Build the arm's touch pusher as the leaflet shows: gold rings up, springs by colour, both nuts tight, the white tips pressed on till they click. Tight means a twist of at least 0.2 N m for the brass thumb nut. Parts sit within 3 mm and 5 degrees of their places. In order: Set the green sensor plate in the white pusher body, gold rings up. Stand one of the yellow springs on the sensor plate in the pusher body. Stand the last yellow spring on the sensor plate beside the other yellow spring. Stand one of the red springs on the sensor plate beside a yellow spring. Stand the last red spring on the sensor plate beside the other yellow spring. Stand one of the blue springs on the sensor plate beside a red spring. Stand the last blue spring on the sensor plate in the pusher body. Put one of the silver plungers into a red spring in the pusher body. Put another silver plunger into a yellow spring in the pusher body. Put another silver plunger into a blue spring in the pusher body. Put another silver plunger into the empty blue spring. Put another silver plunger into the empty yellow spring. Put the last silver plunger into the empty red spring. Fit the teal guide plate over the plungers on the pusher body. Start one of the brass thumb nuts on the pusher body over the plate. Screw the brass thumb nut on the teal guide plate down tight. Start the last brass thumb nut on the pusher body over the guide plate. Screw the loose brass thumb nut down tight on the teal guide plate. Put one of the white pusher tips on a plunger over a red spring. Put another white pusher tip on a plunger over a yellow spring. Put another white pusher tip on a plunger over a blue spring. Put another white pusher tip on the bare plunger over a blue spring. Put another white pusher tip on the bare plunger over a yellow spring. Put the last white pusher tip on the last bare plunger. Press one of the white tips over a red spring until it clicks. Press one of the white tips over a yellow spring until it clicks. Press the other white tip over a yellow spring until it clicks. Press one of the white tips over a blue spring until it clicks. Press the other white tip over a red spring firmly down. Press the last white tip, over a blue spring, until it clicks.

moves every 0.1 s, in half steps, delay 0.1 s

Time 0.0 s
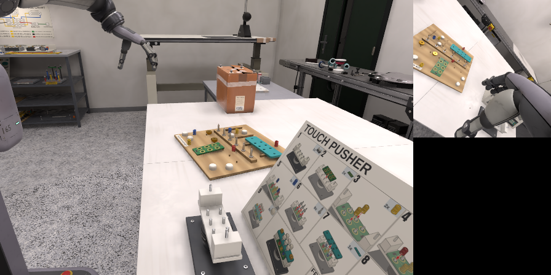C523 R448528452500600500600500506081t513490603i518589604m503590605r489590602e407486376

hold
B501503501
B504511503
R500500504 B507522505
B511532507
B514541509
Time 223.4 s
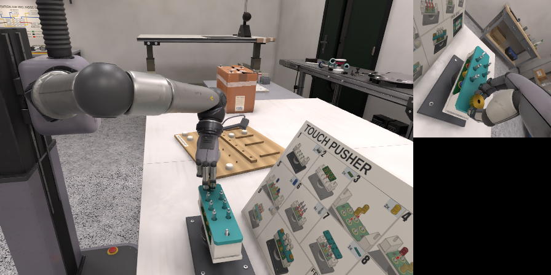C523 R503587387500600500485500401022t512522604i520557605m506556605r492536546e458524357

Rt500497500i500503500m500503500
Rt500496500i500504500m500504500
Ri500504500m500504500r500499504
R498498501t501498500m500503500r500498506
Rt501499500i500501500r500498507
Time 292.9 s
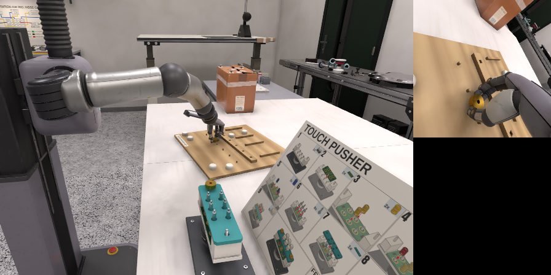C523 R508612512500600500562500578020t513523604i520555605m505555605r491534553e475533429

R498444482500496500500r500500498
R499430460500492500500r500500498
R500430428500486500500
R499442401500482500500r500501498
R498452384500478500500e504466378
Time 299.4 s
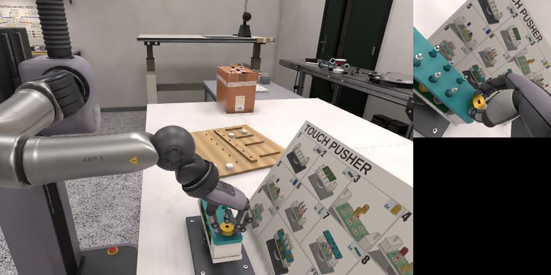C523 R510587349499600500600501495020t511523604i520555605m505555605r491536547e413544335

R499500503500626500500
R499500503499630498500
R499500503499632498500
R499500503497632499500
R499500503498630501500
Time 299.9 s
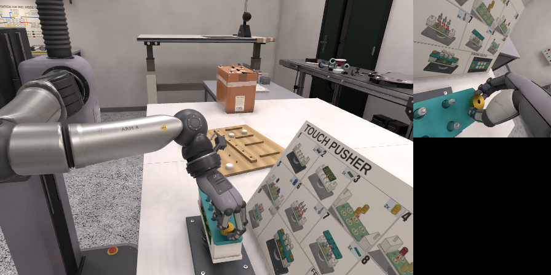C523 R510587349501600502551501414020t512523604i520555605m506555605r491536547e428540338

R499500503498618501500
R499500503498598501500
R499500503498568501500
hold
hold
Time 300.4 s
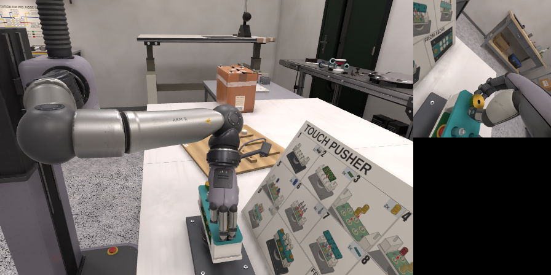C523 R510587349501600500487501401020t512523604i520555605m506555605r491536547e443537344

hold
Rt503512497
Rt501506499i499496499m500496499
R499500503500502500500t499500500i500501500m500501500
Rt500498500i500502500m500502500
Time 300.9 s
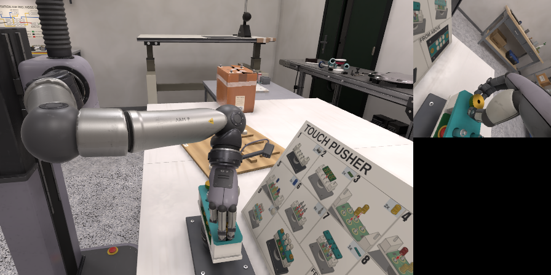C523 R510587349501600500485500401021t512522604i520556605m506556605r491536547e443537344

Rt500497500i500503500m500503500
Rt500496500i500503500m500503500
Rt500497500i500503500
Rm500503500r500499502
Rr500499504
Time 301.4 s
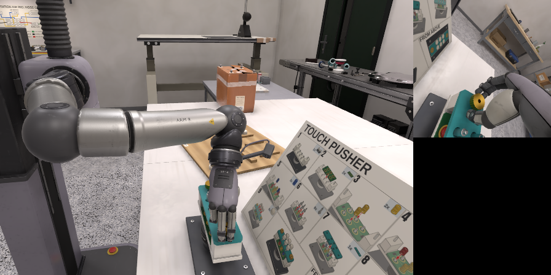C523 R510587349501600500485500401030t512518604i520560605m506560605r491535547e443537344

Ri500501500r500498505
Rr500499505
R499498503500484500500r500499504
R499498503500460500500t501499500r500500503
R498498501500428500500
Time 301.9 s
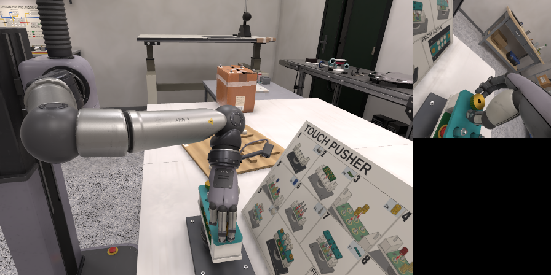C523 R510587349501600501494501400031t512518604i520561605m506561605r491533554e441537343

R498498501500398500500
R498498501500380500500
R499498503499372498500
R499498503499370498500e401520477
R499498503499370498500r500500501
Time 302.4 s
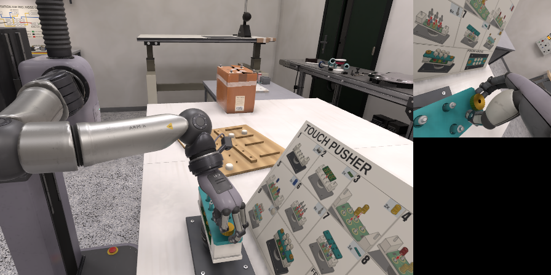C523 R510587349499600501574501433032t513517604i520561605m506562605r491534555e422542336

R498496501499372498500
R500496500501376497500
R502496499501380497500
R502498499501382497500
R503498501501380497500
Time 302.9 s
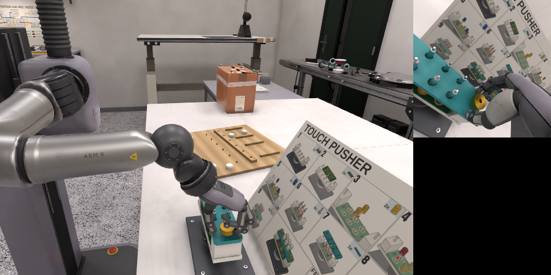C523 R509587349499600500598501522032t513517604i520561605m506562605r491534556e414544335

R503496501501376497500
R503496501501372497500
R501496504501370497500
R501496504501368497500
R501496504501368497500
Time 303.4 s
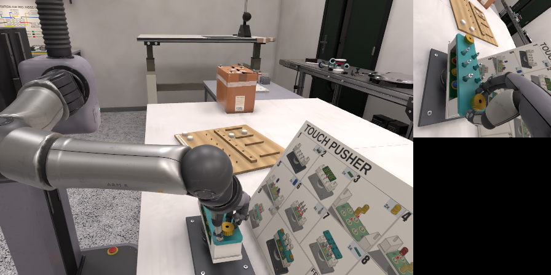C523 R510587349499600500535500594032t513517604i520561605m506562605r491534556e432539339

R501496504501370497500
R501498504499370498500e617490569
R499498504498376501500
R497500503498394501500
R497498503498418501500
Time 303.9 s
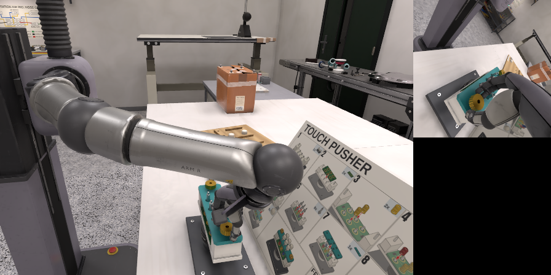C523 R510587349501600501444500583032t513517604i520561605m506562605r491534556e456536353

R496498501498452501500
hold
R498500501
hold
hold
Rt500504500i500495500m500495500
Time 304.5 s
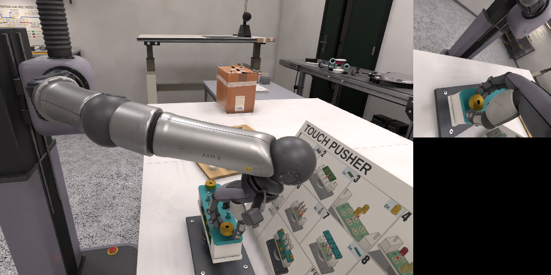C523 R510587349500600500427500569032t513517604i520561605m506562605r491534556e459536356

R498498501
Ri500495500m500495500
Rt500503500i500497500m500496500
Rt500503500
Rt500502500
Rt501508498i499495499m499496498r500500498
Rt501514496i499493498m499494497
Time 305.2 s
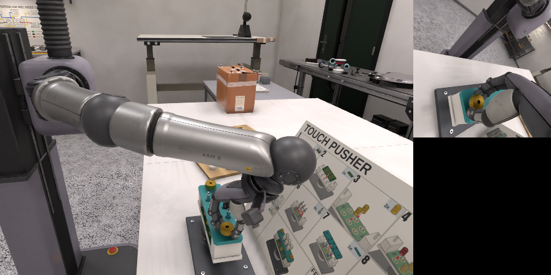C523 R510587349500600500428500569021t513521604i520555605m505555605r491534555e459536356

Rt501514496i499493498m500494497r500500497
R496498501t501515496i499492497m500492497
R496498501500508500500i499492498r500500498
R496498501500528500500r500500498
R498498501500556500500m500493498r500500498
R498498501500588500500
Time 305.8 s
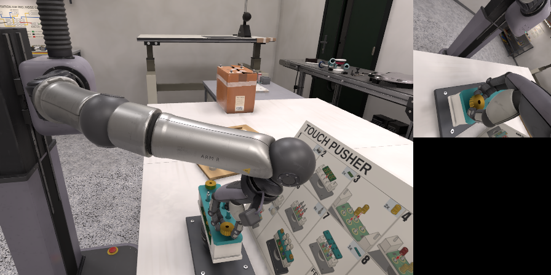C523 R510587349500600500435500576020t512522604i521554605m505554605r491534551e457536354

R497498499500612500500t503515496r500501498
R496498499502624499500
R496500501502628499500
R496500501502628499500r500501498
R496498501502628499500
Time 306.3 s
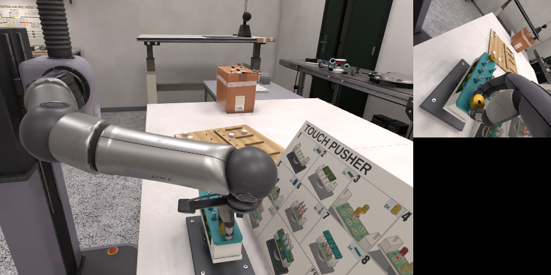C523 R510587349500600499516501599020t512523604i521554605m506555605r491535549e434539340

R498498501502628499500e390532471
R498500501502628499500
R496498501501624497500t504514497r500501499
R496498501499620498500
R496498501499618498500
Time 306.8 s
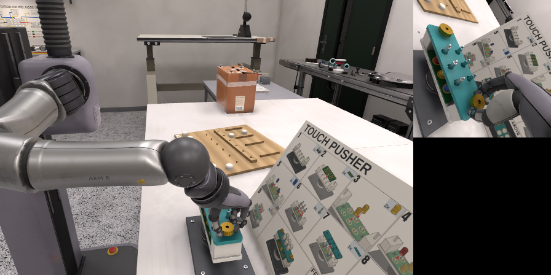C523 R510587349500600500591500541020t512523604i521555605m506556605r491536547e415544336

R496500501500616500500t503511497
R499500503500620500500t503509497m499493497
R499500503500624500500t502508498i498493498
R499500503497628499500i498492498
R498498501497628499500t502511497i498491497m500492497
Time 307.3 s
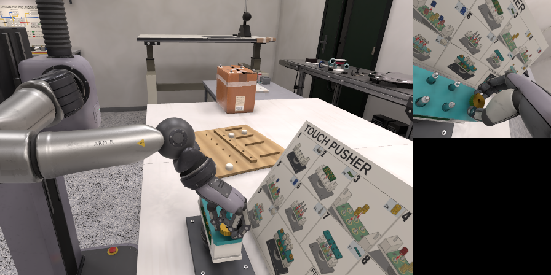C523 R510587349499600502588501452020t514523604i520556606m505555605r491537547e419542336

R498498501498628501500t501513496i498490497
R498498501498628501500
R497498503496612501500t501514496e593484531
R497498503496592501500
R497498503498558501500t500514496
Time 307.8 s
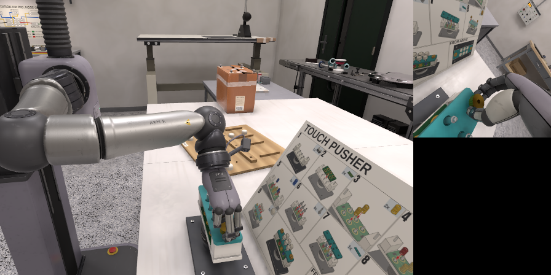C523 R510587349501600501513501401020t514522604i520555605m505554605r491537547e438538341

hold
R498498501500508500500m500494498
hold
hold
Rt500512497i499492498m500495498
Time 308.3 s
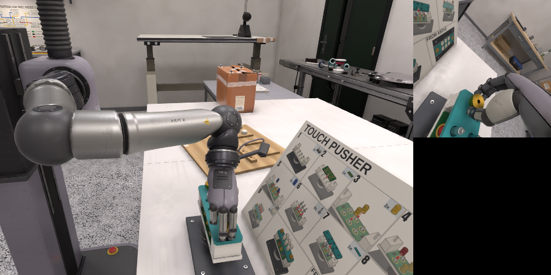C523 R510587349500600501494501400020t514522604i520555605m505554605r491537547e441538343

Rt500505499i500497499m500498499
Rt500499500i500501500m500501500
Rt500498500i500502500m500502500
Rt500497500i500503500m500503500
Rt500496500i500504500m500504500
R499498503
Rt499499500i500503500m500504500r500499503
Rt499500500r500498505
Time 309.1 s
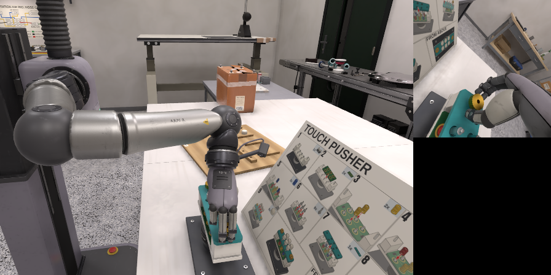C523 R510587349500600501494501400030t514517604i520560605m505559605r491536547e441538343

Rt499500500r500498505
Rr500499505
R499498503500480500500r500499504
R499498503500456500500
R498498501500424500500
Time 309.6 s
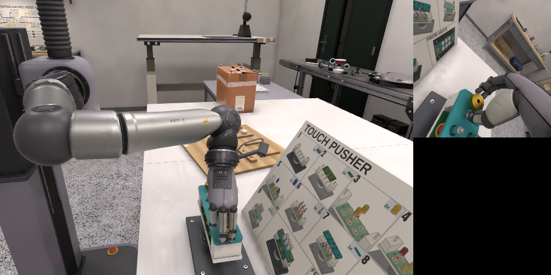C523 R510587349500600501501501400032t513517604i520561605m505562605r491534554e439538342

R498498501499398498500
R498498501499380498500e402522469
R498498501499374498500
R498498501499372498500
R499498503499372498500e425512490
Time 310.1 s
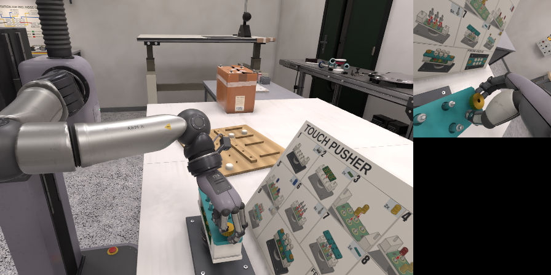C523 R509587349499600501574501433032t513517604i520562605m505562605r491534555e419543336

R501496502499376498500
R500496500499380498500
R502498499501384497500
R502498499501384497500
R503498501501382497500
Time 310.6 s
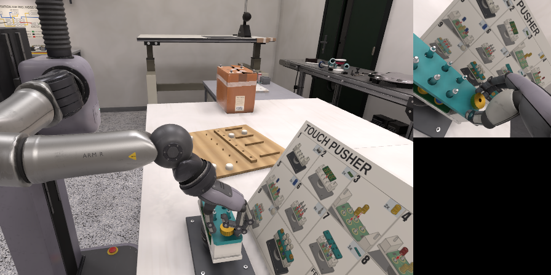C523 R509587349499600500598501521032t513517604i520562605m505562605r491534555e414544335

R503496501501378497500
R501496504501374497500
R501496504501372497500
R501496504501372497500
R501496504499372498500
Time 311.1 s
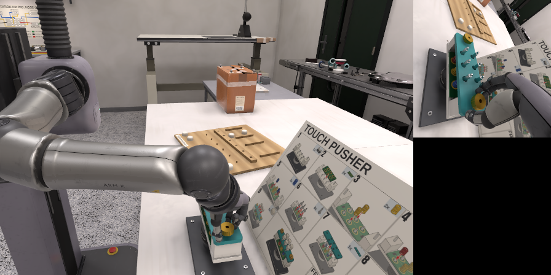C523 R509587349500600500539500592032t513517604i520562605m505562605r491534555e433539339

R501498502499372498500
R499498503500372500500
R499498504498380501500
R499498504498400501500e571504558
R497500503498428501500
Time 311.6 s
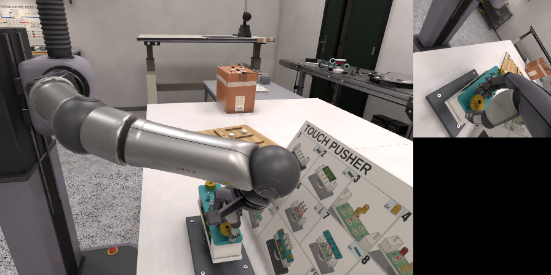C523 R510587349501600501447500585032t513517604i520562605m505562605r491534555e456536353

R496500501498460501500
hold
hold
hold
Rt500503500i500496500m500497500
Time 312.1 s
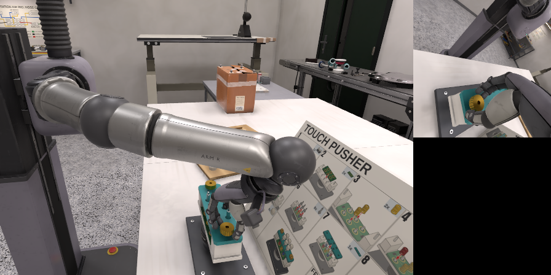C523 R510587349501600500428500569032t513517604i520562605m505562605r491534555e459536356

Rt500505500i500495500m500495500
R498500501i500495500
Rt500504500i500496500m500495500
Ri499499500m500500499
Rt500508498i499497499m500498499r500500499
Rt501514496i499494498m500496498r500500497
Rt501514496m500495498
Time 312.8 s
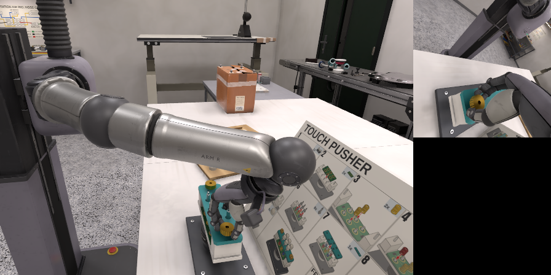C523 R510587349501600500428500569022t513522604i520556605m505556604r491534554e459536356

Ri499493499m500494499
Rt501513496i499493498m500493498r500500498
R497498503500502500500t501514496r500500498
R499498503500522500500t500512497i499494498m500495498r500500498
R499498503500548500500t500510498i499496499m500496499r500501498
R499498503500580500500r500501498
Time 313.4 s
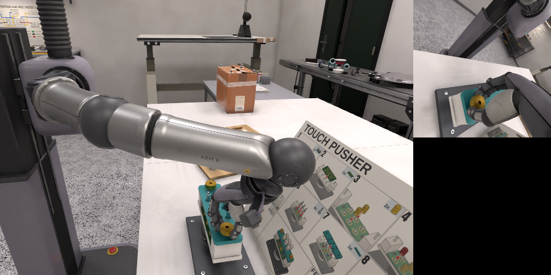C523 R510587349500600500433500574020t513522604i520554605m505556605r491534550e457537354

R498498501500604500500r500501498
R498498501502620499500
R498500501502626499500t502511497i499494498m500494498r500501499
R499500503502628499500t502513496r500501499
R498500501502628499500t502514496i499493498m500492497r500501499
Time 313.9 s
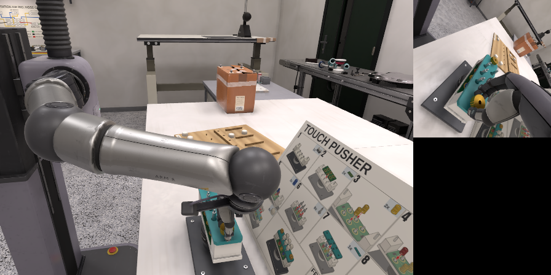C523 R509587349500600499510501599020t512523604i520555605m505556605r491535548e436539340

R500500500502628499500
R500500500502628499500m499492497e399524478
R500498500500626500500
R498498501499620498500
R499498498499618498500
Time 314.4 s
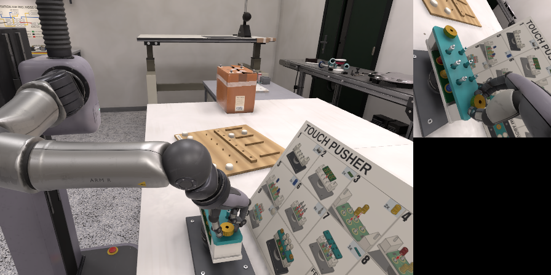C523 R509587349499600500589501546020t512523604i520555605m505556605r491536547e415543336

R499500498499616498500
R499500498499618498500
R497498499498622501500
R497498499498626501500
R497498497498630501500
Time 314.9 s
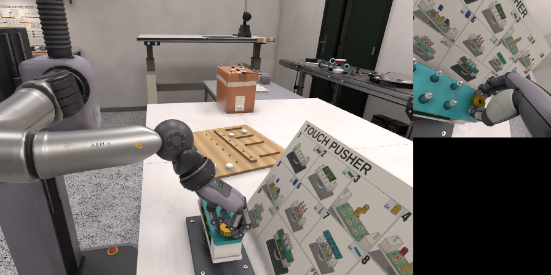C523 R510587349500600502591501458020t513524604i520556605m505557605r491536547e417542336

R497498497496630501500
R497498497496630501500
R497498499496618501500
R496498499496600501500
R496498499498568501500
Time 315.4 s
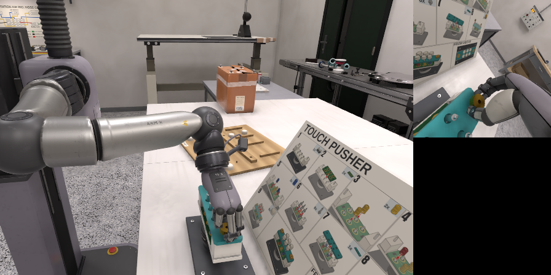C523 R510587349501600501517501401020t514523604i520555605m505556605r491536547e438538341

R496498499498536501500
hold
hold
Rt498514496m500494498
hold
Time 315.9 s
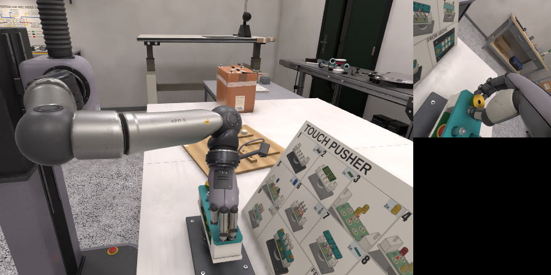C523 R510587349501600500494500400020t514523604i520555605m505556605r491536547e441538343

Rt499507498i500496499m500497499
Rt501500500i500499500m500499500
Rt500499500i500502500m500501500
Rt500498500i500503500m500503500
Rt500497500i500504500m500504500
R498498501500500500500i500504500
hold
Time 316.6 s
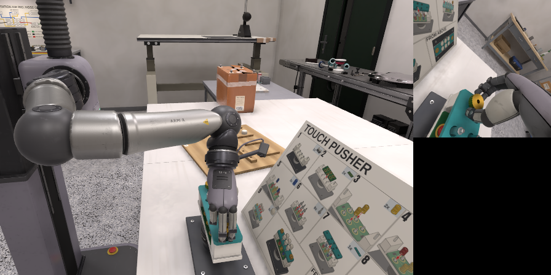C523 R510587349501600500494500400028t515519604i520559605m505559605r491536547e441538343

R499498503t499499500m500501500r500499502
Rm500501500r500498505
Rt498499500m500502500r500498506
R501498502500486500500
R501498502500464500500r500500504
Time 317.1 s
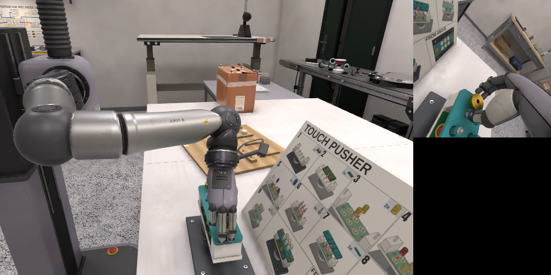C523 R509587349501600500494500400031t513517605i520561605m505561605r491534552e441538343

R498498501500434500500
R498498501500404500500
R498498501500384500500
R499498503499376498500
R499498503499372498500e404518480
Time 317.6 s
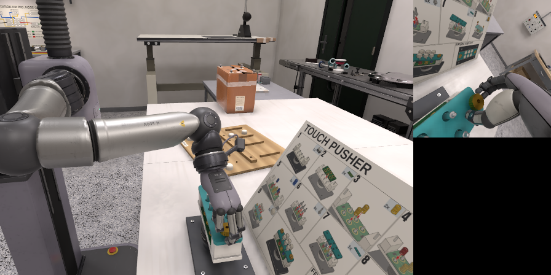C523 R510587349499600501555501416032t513517605i520561605m505562605r491534555e425541337

R499498503499372498500
R498496501499374498500
R500496500501380497500
R502496499501382497500
R503496501501384497500
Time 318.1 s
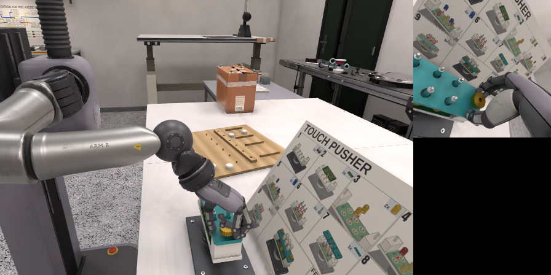C523 R509587349499600500600501498032t513517605i520561605m505562605r491534555e413544335

R503498501501384497500
R503498501501380497500
R503496501501374497500
R501496504501372497500
R501496504501372497500
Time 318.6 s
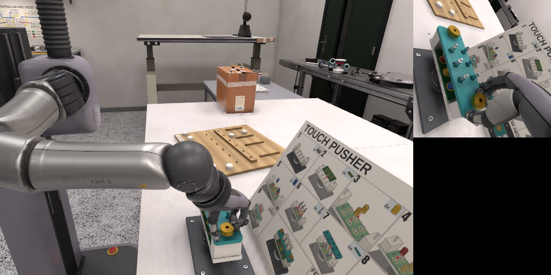C523 R509588349499600500561501579032t513517605i520561605m505562605r491534555e427541337

R501496504501372497500
R501498502499372498500
R499498503499372498500
R499498504498376501500e601498571
R499498504498394501500
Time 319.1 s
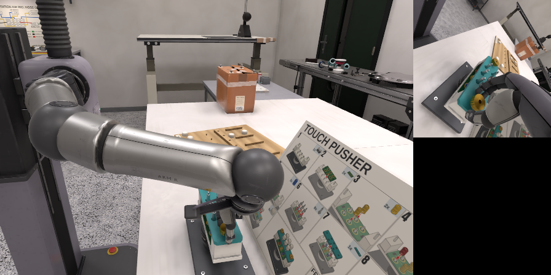C523 R510587349501600501467500594032t513517605i520561605m505562605r491534555e452536350

R497500503499418503500
R496500501498450501500
hold
hold
hold
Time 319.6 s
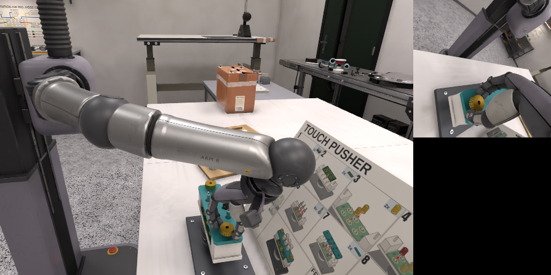C523 R510587349501600501427500569032t513517605i520561605m505562605r491534555e459536356

Rt500501500i500499500
Rt500505500i500495500m500496500
hold
Rt500505500i500495500m500496500
Rt500499500m500496500
Rt500503499i499499500m500499500
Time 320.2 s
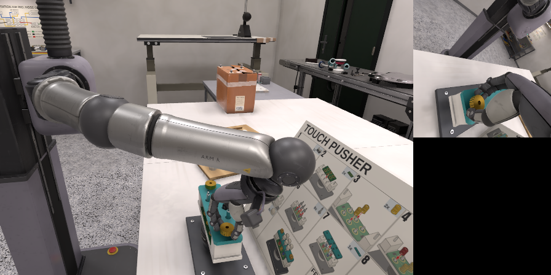C523 R510587349501600500427500569023t513521605i520556605m505558605r491534555e459536356

Rt501509498i499497499m500498499r500500498
Rt501514496i499495498m500496498
Rr500500498
R499498503t501513497i499494499m500495499r500500498
Rt501514496m500494498r500500498
R499498503500516500500t501515496i499493498r500500498
R499498503500538500500r500500498
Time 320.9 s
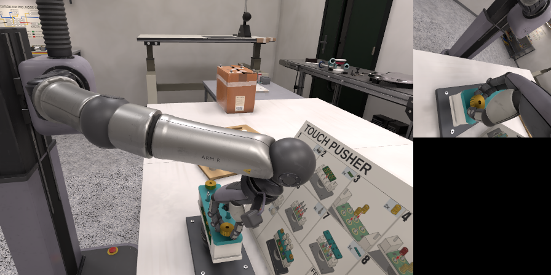C523 R510587349501600500428500569020t513523604i520554605m505556605r491534552e459537355

R499498503500570500500r500500498
R499498503500598500500
R499498503500618500500r500501498
R498498501502626499500
R498498501502628499500
